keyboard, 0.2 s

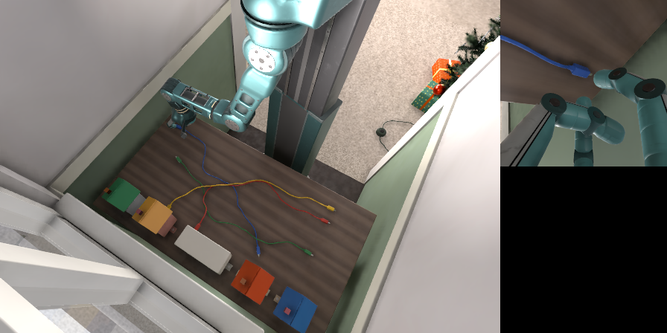R -310 1030 670, -39 90 19, -81 -44 39, 32, tips 0 30 107, 19 11 153, -19 11 153. Base. Camera 1083, 0 91 41, 100 1 0

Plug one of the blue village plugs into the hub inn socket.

> f2 w4 k1 e1 l1
